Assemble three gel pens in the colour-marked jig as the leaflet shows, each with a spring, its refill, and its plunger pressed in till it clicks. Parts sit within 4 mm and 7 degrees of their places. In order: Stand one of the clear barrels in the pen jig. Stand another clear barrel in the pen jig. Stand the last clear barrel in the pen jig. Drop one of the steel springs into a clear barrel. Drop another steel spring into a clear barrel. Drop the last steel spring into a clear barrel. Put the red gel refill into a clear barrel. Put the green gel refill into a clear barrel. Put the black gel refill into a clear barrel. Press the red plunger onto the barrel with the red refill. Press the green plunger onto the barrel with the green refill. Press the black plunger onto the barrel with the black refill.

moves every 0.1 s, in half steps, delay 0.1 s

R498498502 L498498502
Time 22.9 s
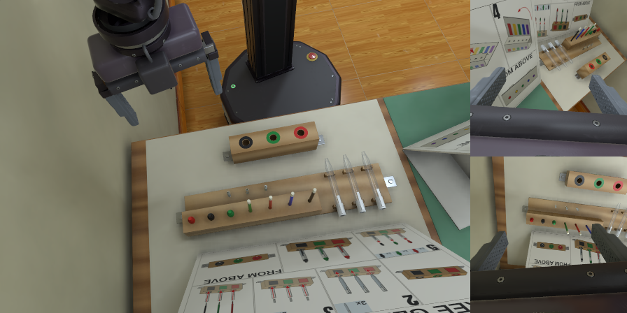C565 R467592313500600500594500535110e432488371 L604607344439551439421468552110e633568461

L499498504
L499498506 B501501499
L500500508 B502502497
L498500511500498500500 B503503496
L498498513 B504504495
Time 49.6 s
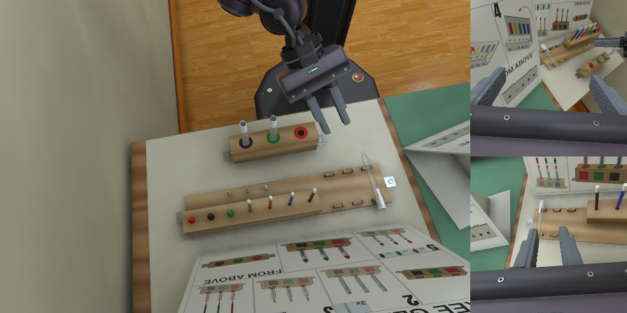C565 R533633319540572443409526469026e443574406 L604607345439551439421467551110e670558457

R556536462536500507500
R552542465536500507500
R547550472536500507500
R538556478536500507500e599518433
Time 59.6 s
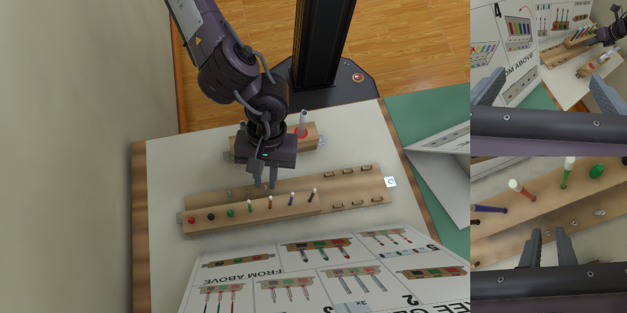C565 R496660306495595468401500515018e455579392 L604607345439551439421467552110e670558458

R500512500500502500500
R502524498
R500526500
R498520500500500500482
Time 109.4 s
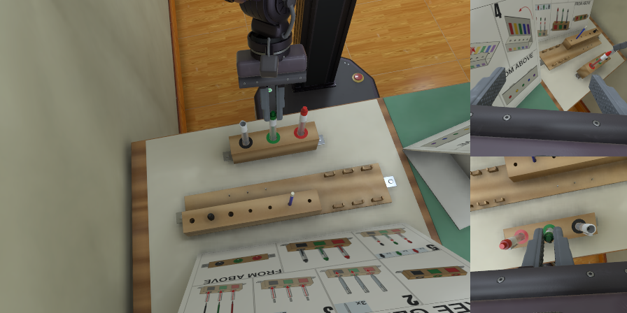C565 R502633331502593463400500495012e433545386 L604607344439551439421467552110e670558458

hold
hold
R500510500
R500518502500500500514
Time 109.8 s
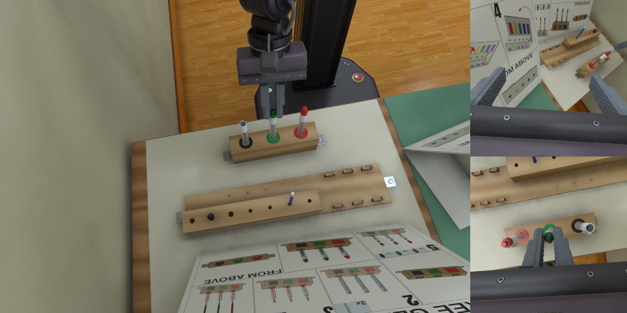C565 R502633331502593463400500495012e434545386 L604607345439551439421467551110e670558458

R500514502
hold
R498500502
hold
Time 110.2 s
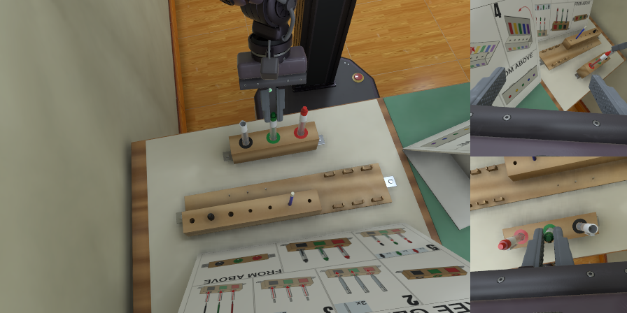C565 R502636331502593463400500495012e434546386 L604607345439551439421467552110e670557458

hold
hold
hold
hold
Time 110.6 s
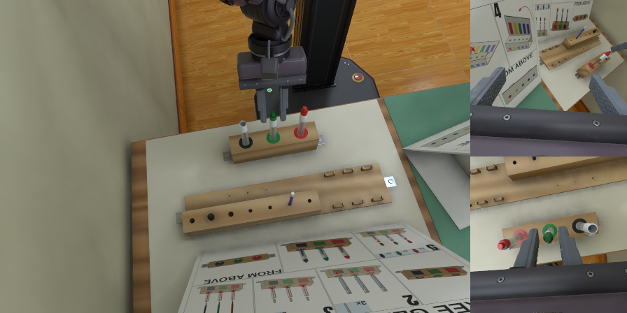C565 R502636331502593463400500495026e434546386 L604607345439551439421467552110e670558458

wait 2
R500474500
R498446498
R490424490500502500500
R481412477e494468493
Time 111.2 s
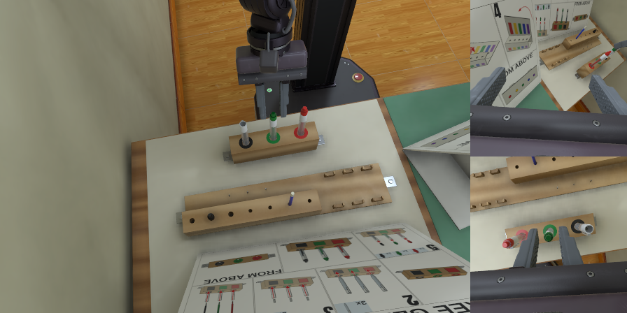C565 R501628330502593463400500495026e433542386 L604607345439551439421467552110e670558458

R465420458500506500500e494464493
R451438441500508500500
R440466428500508500500
R437494423500508500500
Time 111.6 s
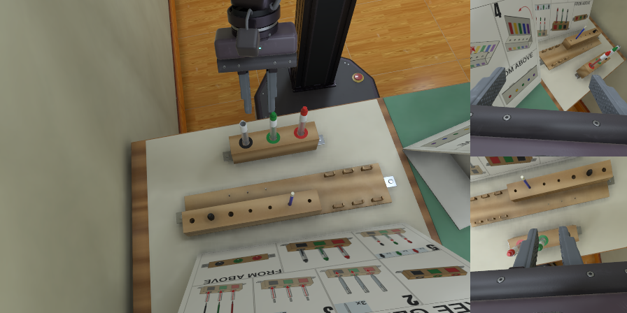C565 R493612319500593462400500500026e431536386 L604607345439551439421467552110e670558458

R437520423500508500500
R442540426500508500500
R446556434500506500500
R452568443498506500500
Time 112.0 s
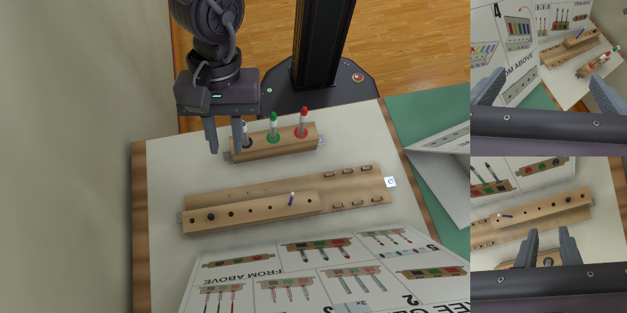C565 R479618302498593463400500506026e434539382 L604607345439551439421467551110e670558458

R459580451498506500500
R467588460498506500500
R474592471498506502500
R482590481498506500500
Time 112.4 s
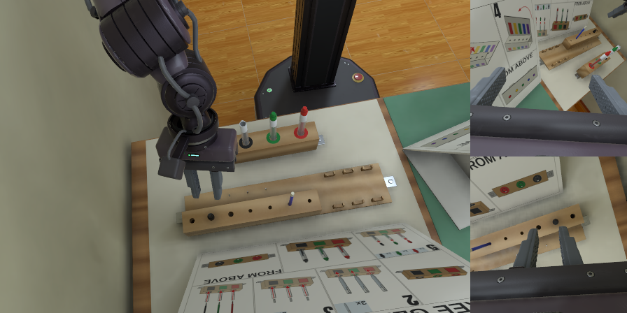C565 R470637291496593463401500511026e439547377 L604607345439551439421467551110e670558458

R492576491
R498554500498502500500
R500526502
hold
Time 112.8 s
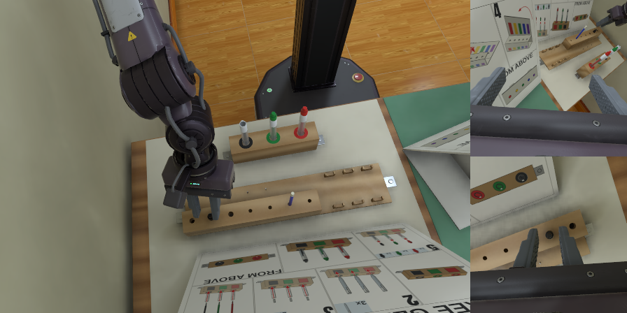C565 R469652289495593463401500513026e443552375 L604607345439551439421467551110e670558458

hold
hold
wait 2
R502500502
hold
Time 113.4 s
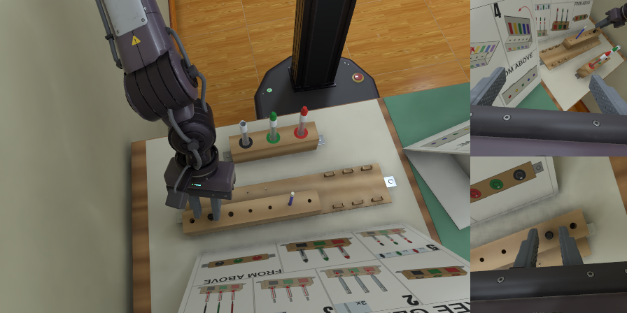C565 R469652288495593463401500513026e443552375 L604607345439551439421467551110e670558458

hold
hold
R499512504
R499526504
R500528502
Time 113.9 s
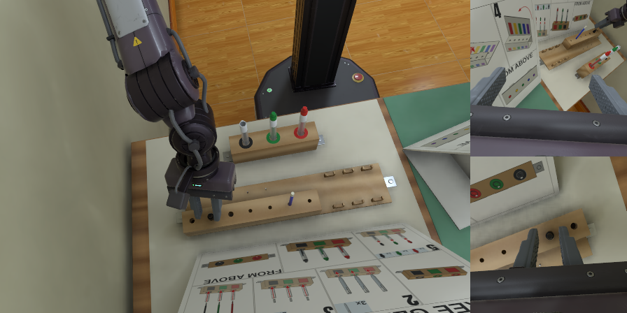C565 R468654289495593463401500513026e444553375 L604607345439551439421467552110e670558458

R500524502500500502474
R500514502
R500504502
hold
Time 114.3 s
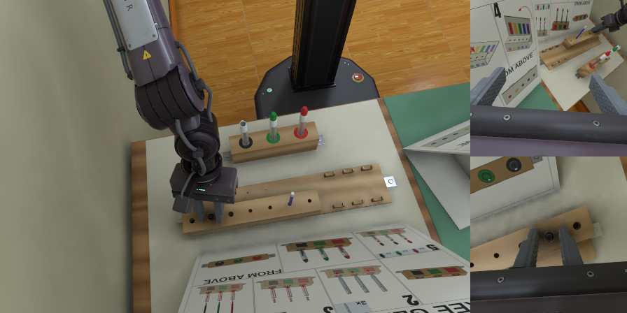C565 R469659289495593463401499513015e446555374 L604607345439551439421467551110e670558458

hold
hold
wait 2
R501474504
R502450510
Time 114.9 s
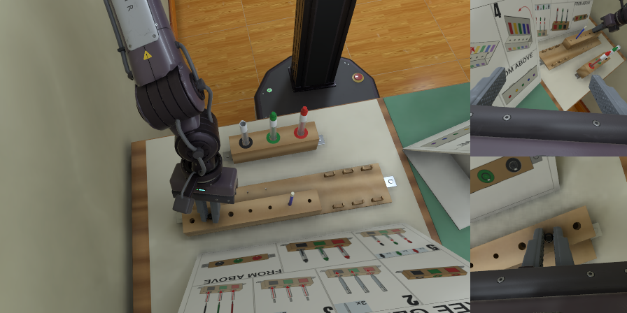C565 R469658289494593463401499513012e445554375 L604607345439551439421467551110e670558458

R515434532
R524430556
R531434573
R537442580
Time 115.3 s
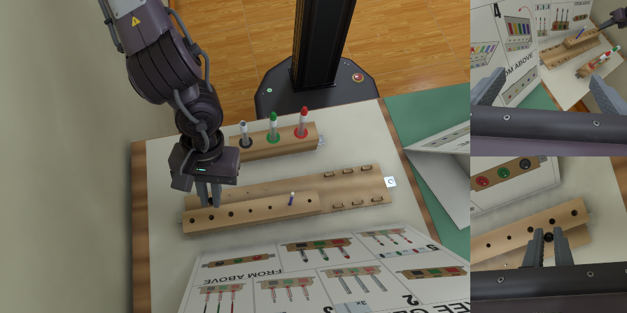C565 R472644297494593462401499513012e436547382 L604607345439551439421467552110e670558458

R540448584
R540452586502498500500
R540458586e480474524
R538468584e486478519
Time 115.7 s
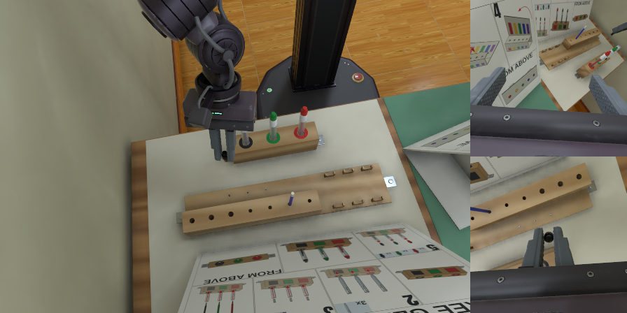C565 R481632316495593463401499512012e430541390 L604607345439551439421467552110e670558458

R530486565
R521504545
R511506522
hold
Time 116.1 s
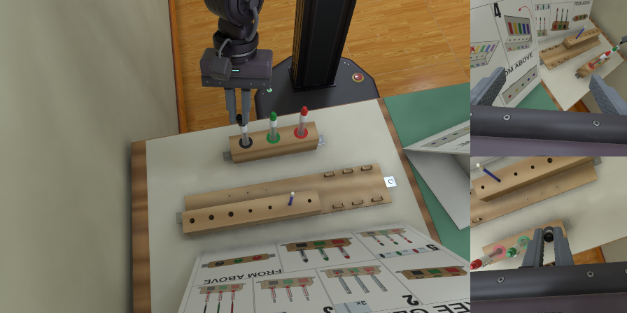C565 R487630328495593463401499512012e429539392 L604607345439551439421467552110e670558457

hold
hold
R500500502502498500500
R500504502504498499500
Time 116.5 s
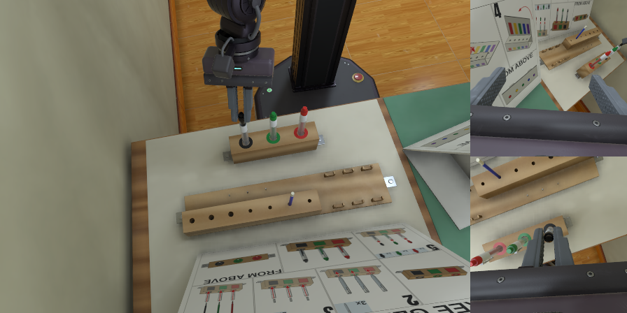C565 R487630329495593464401499512012e429539392 L604607345439551439421467552110e670557458

R500506502504500499500
R500508502504500499500
R500510500
R500512502
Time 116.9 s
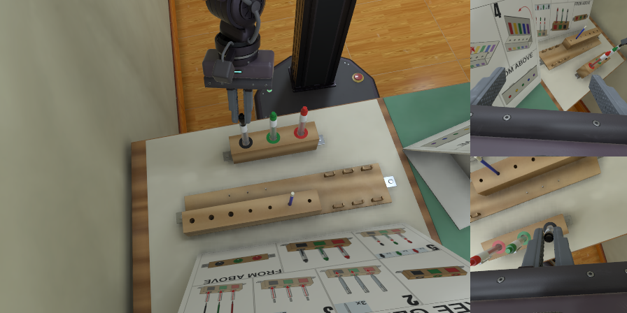C565 R487632329496594466401500511012e430540391 L604607345439551439421467552110e670558458

hold
hold
hold
R498506502
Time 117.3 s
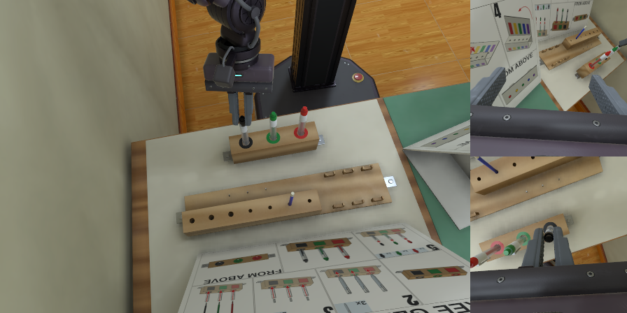C565 R487634329496594466401500511012e430541391 L604607345439551439421467552110e670558458

R498514500
R500516500
R499516504
R499518506
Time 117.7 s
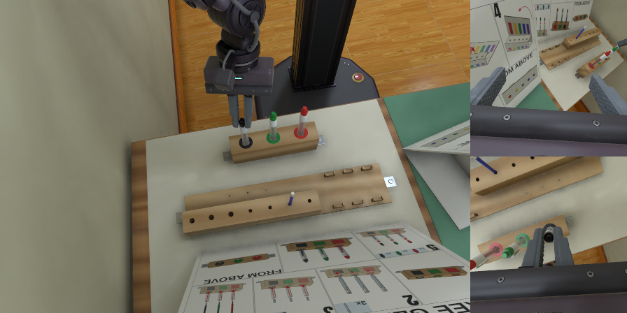C565 R487635328496594466401500511012e430541390 L604607345439551439421467552110e670557457

R499514504
R497506505
R497496505
R496486503
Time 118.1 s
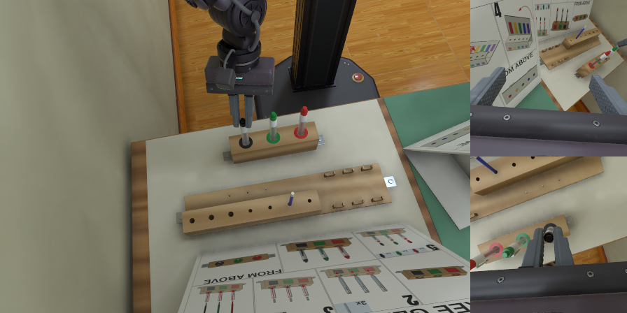C565 R487635328496594466401500511012e430541391 L605608345439551439421467551110e670558457

R498480502
R501486504
R501494504
hold
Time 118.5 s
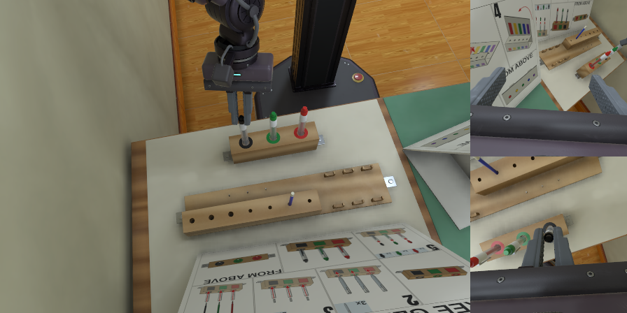C565 R487633329496594466401500511012e430540391 L604607345439551439421467552110e670558458

hold
R500510500
R500518502500500500514
R498512502
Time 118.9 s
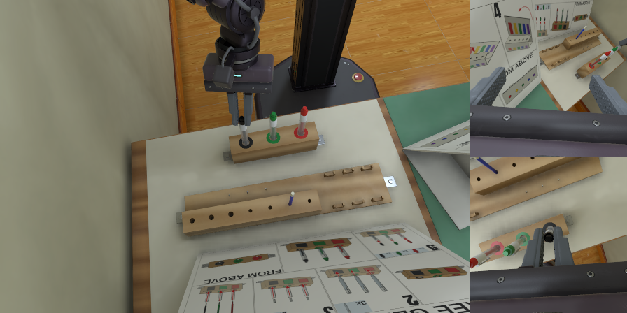C565 R487635328496594467401500511012e430541391 L604607345439551439421467552110e670558458

R498502502
hold
hold
hold
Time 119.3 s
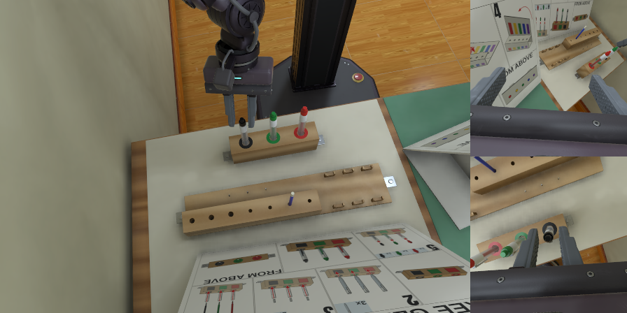C565 R487635329496594466401500511026e430541391 L604607345439551439421467552110e670558458

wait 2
R500476502
R500450502500500500540
R501426506500500500540
R503412514500500500540
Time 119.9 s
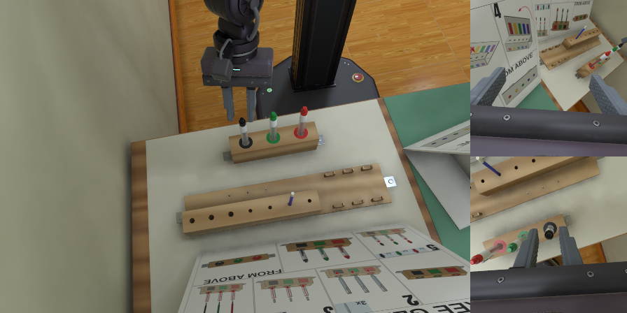C565 R487625329496594466401500511027e429538392 L604607345439551439421467552110e670558458

R501406516500500500540
R501410514500500500540
R500428512500500502534
R500450510
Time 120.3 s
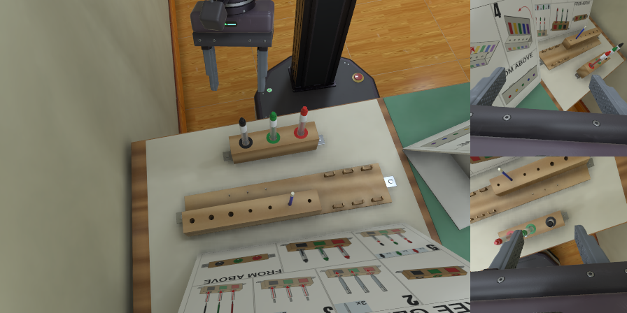C565 R487607332496594466401500511066e427533393 L604607345439551439421467552110e670558458

R501474506
hold
hold
hold
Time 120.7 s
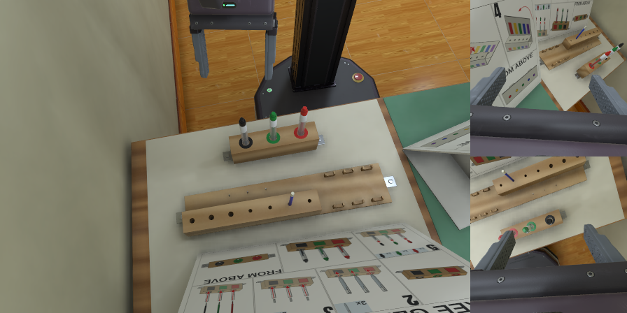C565 R487603332495594466401499511090e428532392 L604607345439551439421467551110e670558458

hold
hold
hold
hold
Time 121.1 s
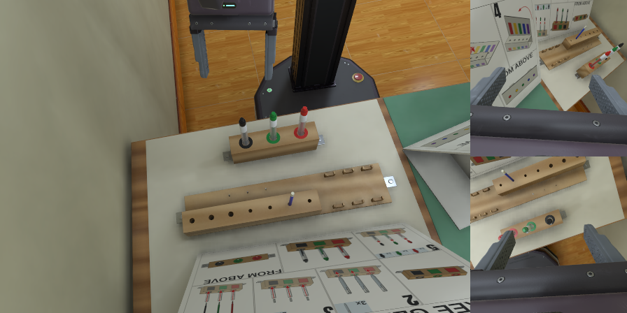C565 R487603332495594466401499511090e428532392 L604607345439551439421467552110e670558458

hold
hold
hold
hold
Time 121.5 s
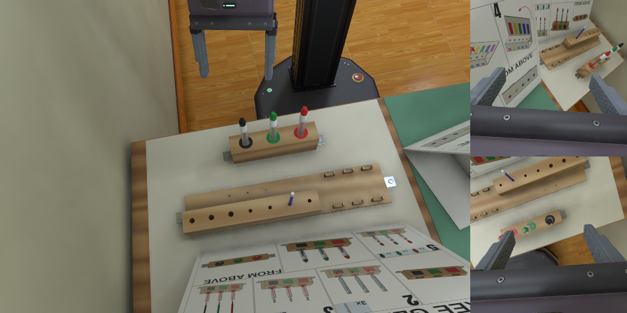C565 R487603332495594466401499511090e428532392 L604607345439551439421467552110e670558458

done
